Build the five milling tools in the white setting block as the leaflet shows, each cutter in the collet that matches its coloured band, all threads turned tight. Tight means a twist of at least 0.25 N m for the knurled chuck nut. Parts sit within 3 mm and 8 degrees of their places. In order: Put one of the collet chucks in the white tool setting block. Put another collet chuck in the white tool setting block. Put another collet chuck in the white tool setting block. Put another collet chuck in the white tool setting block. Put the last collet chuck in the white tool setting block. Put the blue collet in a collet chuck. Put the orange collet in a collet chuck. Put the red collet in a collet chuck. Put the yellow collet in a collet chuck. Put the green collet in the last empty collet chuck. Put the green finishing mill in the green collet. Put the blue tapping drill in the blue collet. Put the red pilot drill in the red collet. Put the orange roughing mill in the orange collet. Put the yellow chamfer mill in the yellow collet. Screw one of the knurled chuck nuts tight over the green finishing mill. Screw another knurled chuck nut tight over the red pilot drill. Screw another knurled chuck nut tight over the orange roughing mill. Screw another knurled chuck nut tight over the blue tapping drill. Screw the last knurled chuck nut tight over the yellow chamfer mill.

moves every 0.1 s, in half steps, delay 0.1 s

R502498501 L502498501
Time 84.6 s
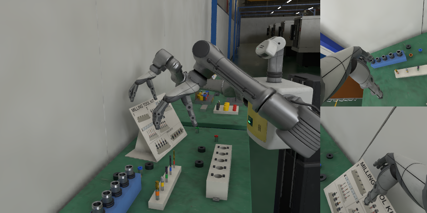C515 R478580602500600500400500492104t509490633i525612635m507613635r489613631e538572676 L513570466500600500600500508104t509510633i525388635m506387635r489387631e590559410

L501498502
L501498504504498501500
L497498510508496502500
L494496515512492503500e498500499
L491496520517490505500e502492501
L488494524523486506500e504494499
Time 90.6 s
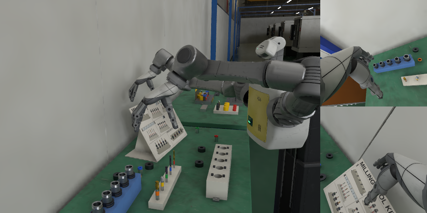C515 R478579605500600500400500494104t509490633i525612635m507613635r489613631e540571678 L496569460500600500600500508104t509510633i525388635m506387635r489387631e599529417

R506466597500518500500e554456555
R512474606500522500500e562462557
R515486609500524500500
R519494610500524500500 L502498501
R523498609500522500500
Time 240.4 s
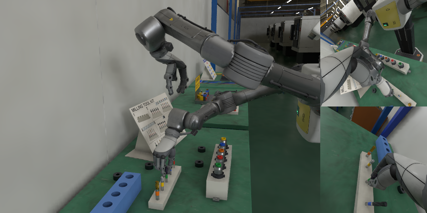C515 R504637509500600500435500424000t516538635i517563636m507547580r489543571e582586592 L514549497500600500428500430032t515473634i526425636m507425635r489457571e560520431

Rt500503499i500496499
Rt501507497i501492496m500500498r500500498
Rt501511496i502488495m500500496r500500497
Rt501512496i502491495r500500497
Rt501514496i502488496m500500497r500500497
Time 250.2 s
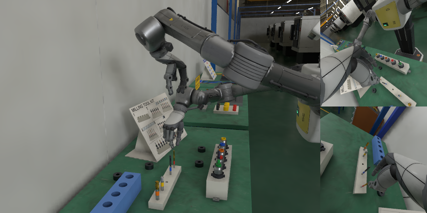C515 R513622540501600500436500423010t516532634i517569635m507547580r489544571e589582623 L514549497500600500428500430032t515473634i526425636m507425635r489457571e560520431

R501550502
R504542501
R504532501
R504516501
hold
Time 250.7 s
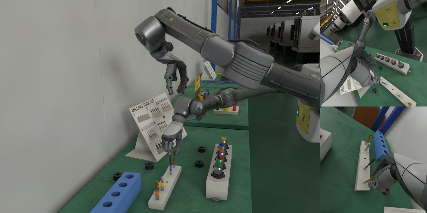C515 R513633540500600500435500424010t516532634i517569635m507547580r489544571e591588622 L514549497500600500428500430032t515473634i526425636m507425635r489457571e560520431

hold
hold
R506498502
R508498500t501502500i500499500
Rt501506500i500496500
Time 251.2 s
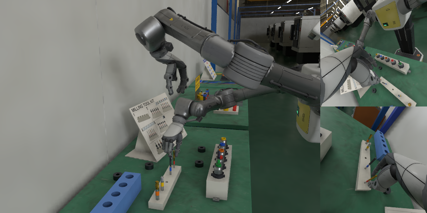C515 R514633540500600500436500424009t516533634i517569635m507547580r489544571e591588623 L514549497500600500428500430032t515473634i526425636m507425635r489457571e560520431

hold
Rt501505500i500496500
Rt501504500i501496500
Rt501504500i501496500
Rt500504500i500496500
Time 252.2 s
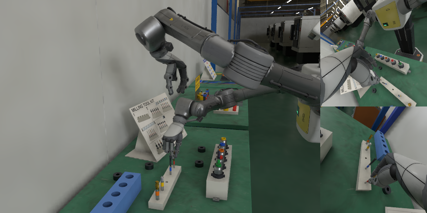C515 R514633540500600500436500424000t517542634i517561635m507547580r489544571e591588623 L514549497500600500428500430032t515473634i526425636m507425635r489457571e560520431

Rt501509497m500500496r500500497
Rt501510497i502491497m500500497r500500497
Rt500510497i501491497m500500497r500500497
Rt500506498i500494498m500500497r500500497
R503498503t500503499i500496499m500500497r500500497
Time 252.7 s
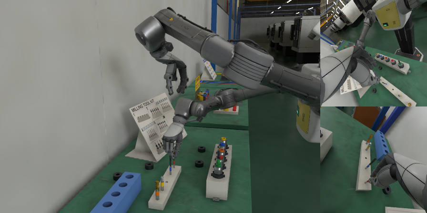C515 R514633540500600500436500424000t517543634i517560635m507548574r489544566e591588623 L514549497500600500428500430032t515473634i526425636m507425635r489457571e560520431

Rt500503499m500500497r500501498
Rt500504499
Rt500505499
Rt500506498i501495498
R502490501t500506498
R502478501t500506498
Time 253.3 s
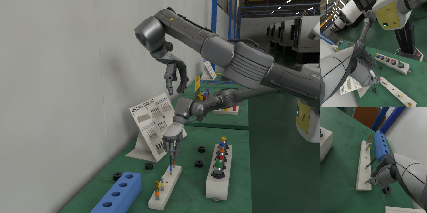C515 R514633540500600500436500424000t517543634i518560635m507548572r489545564e591588623 L514549497500600500428500430032t515473634i526425636m507425635r489457571e560520431

R504460501t500505499
R508446500t500505499r500501500
R523434491
R544428481
R564428467t500506498
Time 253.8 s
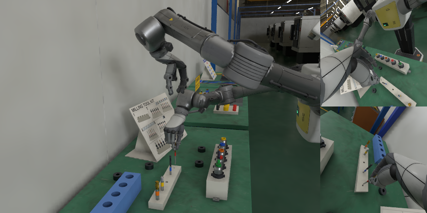C515 R518619538500600500435500424000t517543635i518560635m507548572r489545564e590582625 L514549497500600500428500430032t515473634i526425636m507425635r489457571e560520431

R577436460t500508497i501493498m500500499r500500499e494472507
R583444458t500509497i501492498m500500498r500500498e493476502
R586446456t500510497i501490497m500501497r500501498e493482496
R588446455t501510496i502489496r500501498
R588448457t500511496i502489496
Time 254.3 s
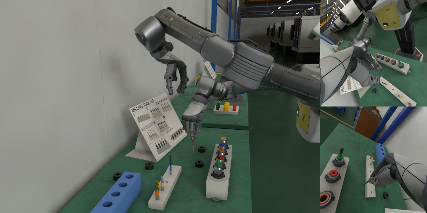C515 R539604527499600500435500424000t517544634i518559635m507549569r489546562e588576625 L514549497500600500428500430032t515473634i526425636m507425635r489457571e560520431

R586450456t500511496m500500499
R584454456t501512496i502489496
R576468462t501511496r500500499
R561486470t500511496
R540506481t501509497
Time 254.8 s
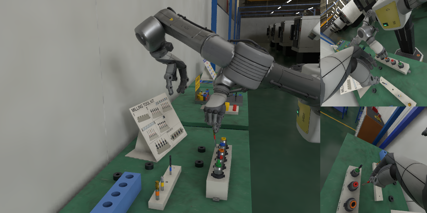C515 R559595516499600500435500424000t518547633i519557634m507549568r489546560e585572620 L514549497500600500428500430032t515473634i526425636m507425635r489457571e559520431

R521522491t501509497
R509522498t501509496
Rt501510496
Rt501510496
Rt501510497
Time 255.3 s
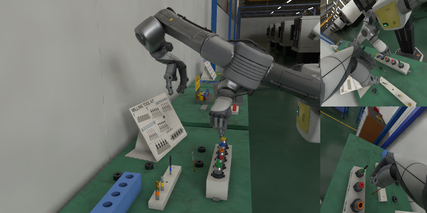C515 R561598515500600500436500424000t518546633i519557635m507549568r489546560e585575619 L514549497500600500428500430032t515473634i526425636m507425635r489457571e559520431

Rt501510497
Rt500497501i499503501m500498510r500497510
Rt500499501i499500501m500498512r500497511
hold
Rt500499500
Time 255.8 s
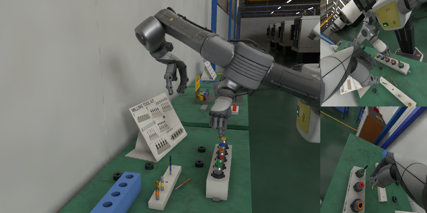C515 R561598515500600500436500424000t517544635i518559636m507546579r489543570e585575619 L514549497500600500428500430032t515473634i526425636m507425635r489457571e559520431

Rt501505498i501495498m500501500
Rt502509497i502492497m500501498r500500498
R493502502t501506498i501495498r500500499
R480506505500496500500t500500499i500499499m499500500
R458512510500494500500t499493500i499506500m500500502r500500502
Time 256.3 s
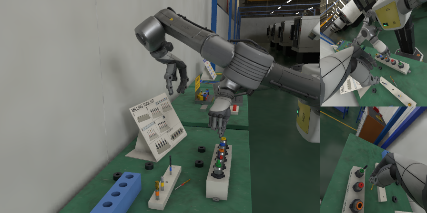C515 R559599515500600500436500423000t518545634i518557635m507547578r489543570e585575619 L514549497500600500428500430032t515473634i526425636m507425635r489457571e559520431

R436518514500492500500t499496500i499503500
R419524518500488500500t499494501i499506501
R408528520499488502500
R404530519498488501500t499494500i499505500
R406530519498486501500t499493500i499507500
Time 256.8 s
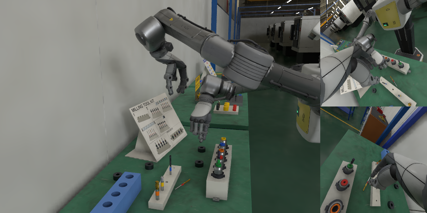C515 R537606519501600500444501417002t516537634i517564636m507548580r489543572e585576619 L514549497500600500428500430032t515473634i526425636m507425635r489457571e559520431

R404528519499486502500t499494500
R404528519499488502500
R413536517499488502500
R421544517499488502500
R448548511499490504500
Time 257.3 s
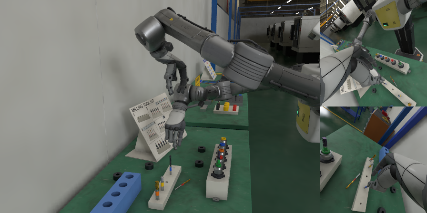C515 R512616524501600500455501411011t515531634i516570636m507548580r489543572e582575610 L514549497500600500428500430032t515473634i526425636m507425635r489457571e560520431

R476550506499494504500
R495552503
R501550502
R503542503
R502532501
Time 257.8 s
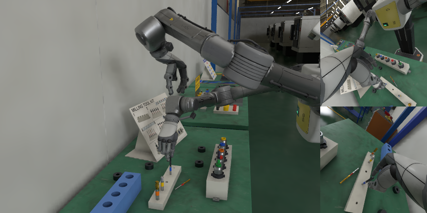C515 R509629525500600500457500410011t515531634i516570636m507548580r489543572e583582607 L514549497500600500428500430032t515473634i526425636m507425635r489457571e560520431

R502518499
hold
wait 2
R503498503
hold
hold
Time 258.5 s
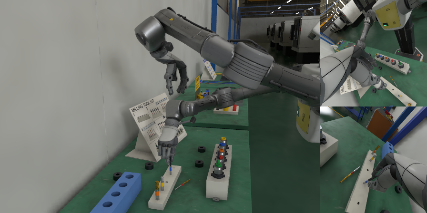C515 R508632524500600500457500410011t515531634i516570636m507548580r489543572e583583606 L514549497500600500428500430032t515473634i526425636m507425635r489457571e560520431

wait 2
Rt500503500i500497500
R503498503t501506500i501494500
Rt501506500i501494500
Rt501505500i501494500
Rt501505500i501494500
Rt501504500i501494500
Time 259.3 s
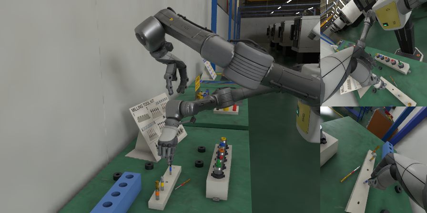C515 R508632525500600500457500410001t516538634i517563636m507548580r489543572e583583607 L514549497500600500428500430032t515473634i526425636m507425635r489457571e560520431

Rt501505500i501494500
Rt500503499i500496498
Rt501507497i501492496m500499498r500500498
Rt501511496i501489495m500500496r500500497
Rt501511496i502490496r500500497
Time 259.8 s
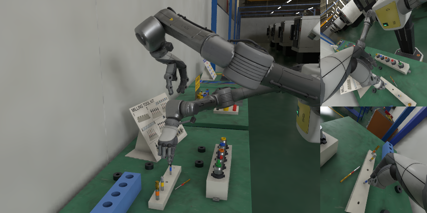C515 R508632525500600500457500410000t517540634i518559635m507547579r489543571e583583607 L514549497500600500428500430032t515473634i526425636m507425635r489457571e560520431

Rt501510497m500500497r500500497
Rt501510497m500500497r500500497
Rt501510497m500500497r500500497
hold
Rt501511496i501488496m500500497r500501497
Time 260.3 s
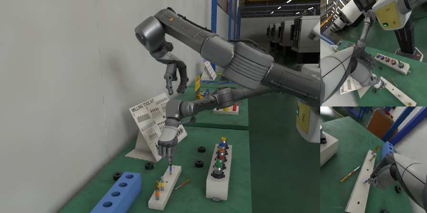C515 R509632525500600500457500410000t517540634i518559635m507548574r489543566e583583607 L514549497500600500428500430032t515473634i526425636m507425635r489457571e560520431

Rt501513496i501487496m500500497
R504494501t501513495i502487495m500500497r500501497
R504482501t501513496m500500497r500501497
R504468501500498500500t501513496m500501497
R505452503500496500500t501513496r500501498
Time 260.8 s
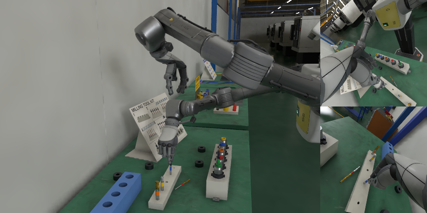C515 R509630525500600500457500410000t517540634i518559635m507548570r489545561e583582607 L514549497500600500428500430032t515473634i526425636m507425635r489457571e560520431

R513440505500490500500t501513495r500502499
R537434516500482500500t501513495e497464526
R559432526500476500500t501513495e505468545
R578438535500472500500t501513496e513478555
R589448538501468498500t501513496e518486556
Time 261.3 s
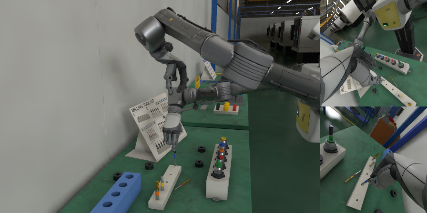C515 R517614528499600500471500404000t517541634i518559635m507549568r489547560e584574617 L514549497500600500428500430032t515473634i526425636m507425635r489457571e560520431

R595454539501468498500t501513496e520484557
R595456539501468498500t501513496
R593456539499468498500t501513496
R595458539499468496500t501513495
R595458539501468496500t501513495
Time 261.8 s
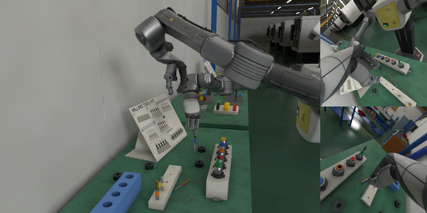C515 R541603538499600499499499400000t517541634i518559635m507549568r489547560e591571633 L514549497500600500428500430032t515473634i526425636m507425635r489457571e560520431

R595458539501468498500t501513495
R595460539501468498500t501513496
R591468538501470496500t501513496
R576484532501476496500t501512496
R558502523501482496500t501513496
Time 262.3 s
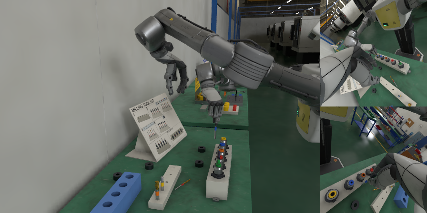C515 R565593547499600500526500403000t517541634i518559635m507549568r489547560e598568644 L514549497500600500428500430032t515473634i526425636m507425635r489457571e560520431

R533516515501486498500
R515522506
R506516502501496498500
hold
hold
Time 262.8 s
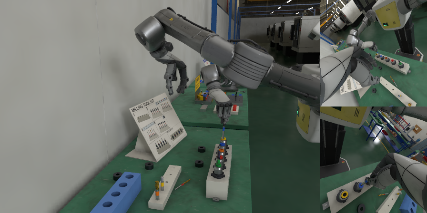C515 R571597550500600500534500406000t517541634i518559635m507549568r489547560e600570645 L514549497500600500428500430032t515473634i526425636m507425635r489457571e559520431

hold
R504502501
R502506501
R501508498
R501508498
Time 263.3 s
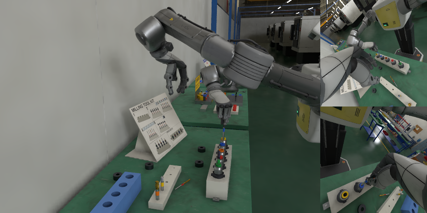C515 R570598550500600500534500406000t517541634i518559635m507549568r489547560e600571645 L514549497500600500428500430032t515473634i526425636m507425635r489457571e559520431

R502508499
R502508499
R501508498
R501508498
R503506497
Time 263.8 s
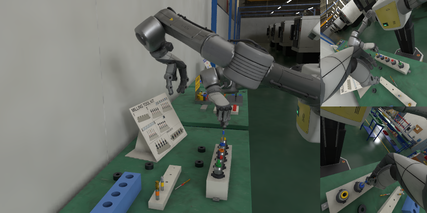C515 R570601549500600500534500406000t517541634i518559635m507549568r489547560e600573644 L514549497500600500428500430032t515473634i526425636m507425635r489457571e560520431

R503504497
R502506499
R502508501
R504508501
R503508503
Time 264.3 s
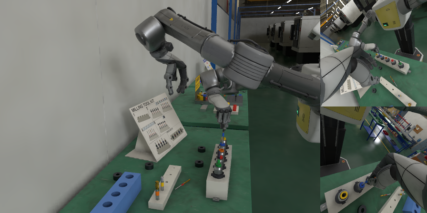C515 R570603548500600500534500406000t517541634i518559635m507549568r489547560e600574644 L514549497500600500428500430032t515473634i526425636m507425635r489457571e560520431

R503510503
R501510502
R502508501
R504508501
R504510501
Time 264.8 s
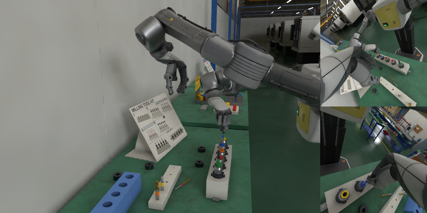C515 R570606549500600500534500406000t517541634i518559635m507549568r489547560e601576644 L514549497500600500428500430032t515473634i526425636m507425635r489457571e560520431

R502510501
R502508501
R504508501e501500502
R504510501
R502510501
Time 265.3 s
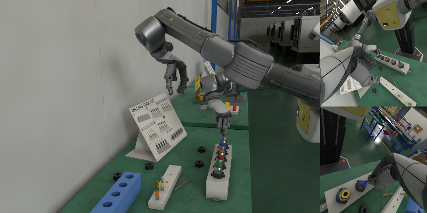C515 R570609549500600500534500406000t517541634i518559635m507549568r489547560e601577644 L514549497500600500428500430032t515473634i526425636m507425635r489457571e559520431

R502510501
R504510501
R504506501
hold
hold
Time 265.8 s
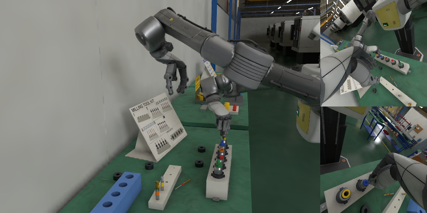C515 R570611549500600500534500406000t517541634i518559636m507549568r489547560e602578644 L514549497500600500428500430032t515473634i526425636m507425635r489457571e559520431

Rt501510497i501490497
Rt500503499i500497499
Rt500499500i500501500
hold
Rt500499500i500501500
hold
Rt500497500i500503500
Rt499493500i499507500m500499503r500498503
Ri499507500m500497505r500497507
Rm500499508r500497507
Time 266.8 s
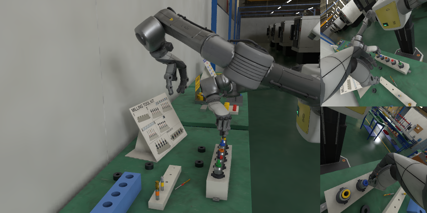C515 R570611549500600500534500406006t516535634i518565636m507548569r489546562e602578644 L514549497500600500428500430032t515473634i526425636m507425635r489457571e559520431

Rt500499500m500500504r500498507
Ri499501500m500500503
R502494501m500500502r500500503
R502472501r500500502
R504446501m499500502
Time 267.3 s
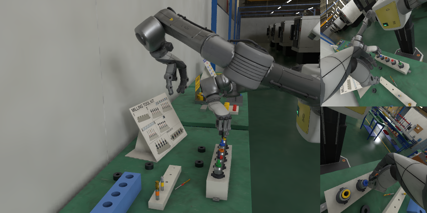C515 R570610548500600500534500406009t516532634i516569636m507546576r489543570e601577644 L514549497500600500428500430032t515473634i526425636m507425635r489457571e559520431

R504426501m499500502
R502420501m500500502
R502432501m500500502
R502450501m500501502
R502472501
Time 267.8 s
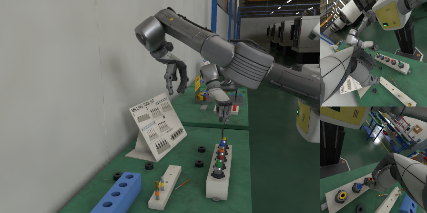C515 R570593549500600500534500406009t516532634i516569636m507546579r489543571e598566644 L514549497500600500428500430032t515473634i526425636m507425635r489457571e559520431

R504488501
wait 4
R502500501
hold
R502500501
hold
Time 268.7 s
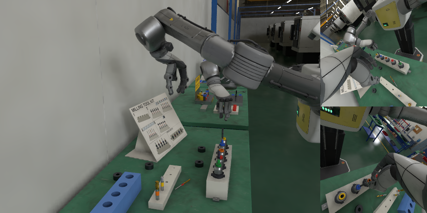C515 R570591548500600500534500406010t516532634i516569636m507547580r489543571e598566644 L514549497500600500428500430032t515473634i526425636m507425635r489457571e559520431

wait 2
B501504499
B503516497
B507531495
B509543493
R495500486 B510548492
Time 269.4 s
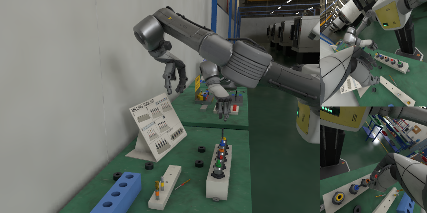C515 R567591543500600499533500406010t516532634i516569636m507547580r489543571e594566634 L511548493499600500427499431032t515473634i526425636m507425635r489457571e553520423

B509544493
B507533495
B504516497
hold
hold
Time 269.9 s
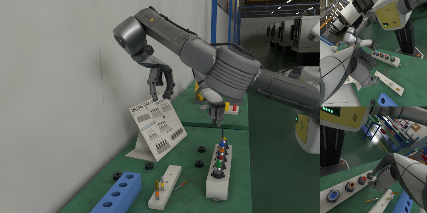C515 R558591528500600501531501405010t516532634i516569636m507547580r489543571e590566624 L501549477500600501426501432032t515473634i526425636m507425635r489457571e545520412

hold
hold
hold
hold
hold
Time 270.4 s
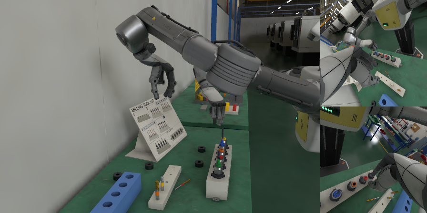C515 R559591529500600500531500405010t516532634i516569636m507547580r489543571e590566623 L501549479500600500426500432032t515473634i526425636m507425635r489457571e545520412

hold
hold
hold
Rt500499500i500501500
Rt498492502i499510502
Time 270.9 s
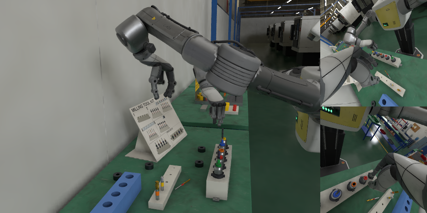C515 R559591529500600500531500405010t516532634i516569636m507547580r489543571e590566623 L502549479500600500426500432032t515473634i526425636m507425635r489457571e545520412

Rt496478502i499525502
Rt495468501i499535500
Rt495468497i501533496
Rt497477496
hold
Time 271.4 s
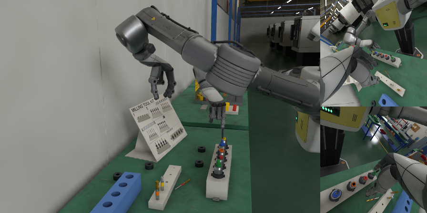C515 R559591529500600500531500405062t510498635i516606636m507547580r489543571e590566623 L502549479500600500426500432032t515473634i526425636m507425635r489457571e545520412

hold
hold
R496508499500498500500t501503501i500502499
R489520495500494500500t501508502i500498501m500500499r500500499
R483528494500492500500t501504501i500502500m500499500r500501500
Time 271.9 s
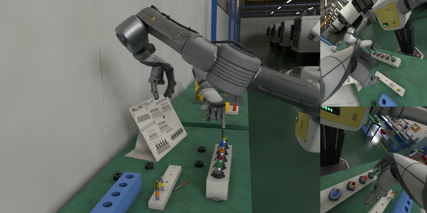C515 R558593529500600500533500406067t509493634i517606636m507547580r489543571e589567622 L502549479500600500426500432032t515473634i526425636m507425635r489457571e545520412

R481532493500490500500t501505500i500500499
R481534493500490500500i500499499m500500501r500500501
R481532493499490502500t501503500i500497500
R481532493499490502500t501504500i500497499
R479534493499490502500i500505499m500500499r500500499
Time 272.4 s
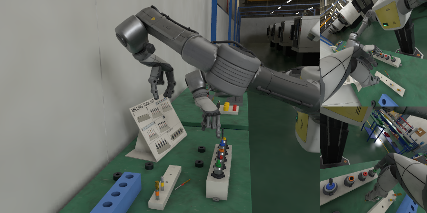C515 R552602527500600500542500409059t510499634i517601637m507547581r489543572e586572617 L502549479500600500426500432032t515473634i526425636m507425635r489457571e545520412

R479534493500490500500t500501500i499508498m500500499r500500499
R479532493500490500500t500502500i499505499
R482532491499490502500t501504500i500496499
R481532493499490502500i500491500m500500501r500500501
R481532493499490502500t500504500i500490499
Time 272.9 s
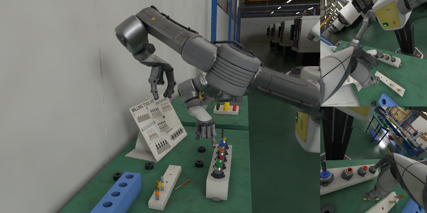C515 R545611524501600500550499414054t511504634i516601636m507547580r489543571e583577611 L502549479500600500426500432032t515473634i526425636m507425635r489457571e545520412

R481532493502490501500t501504499i500491497
R481532493502490501500t501504498i500491495
R479532493499492502500t501504497i500496497
R479534493499492502500t501505495i500496495
R481534495499490502500t501504495i500496495
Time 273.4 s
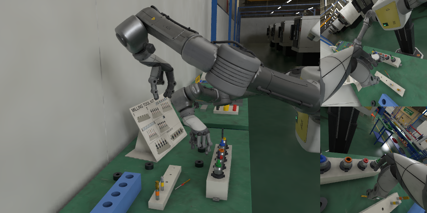C515 R539621522500600500557500418041t512511631i516590631m507547581r489543572e580580604 L502549479500600500426500432032t515473634i526425636m507425635r489457571e545520412

R481532493499490502500t501504495i500496495
R481532493500490500500t501504495i500495495
R481532493500490500500t501504496i500495497
R479532493499490502500t501504497i500495498
R481532493499490502500t501503498i501496499
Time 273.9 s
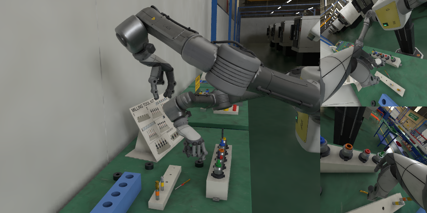C515 R533630520501600500565499424030t514517623i516581624m507547581r489543572e577583596 L502549479500600500426500432032t515473634i526425636m507425635r489457571e545520412

R481532493499490502500t501504499i501496500
R483534494501490502500t501506499i501496500
R483534494502490501500t500504500i500495500
R485534494500490500500t501505500i500495500
R487536495499492502500i500495500
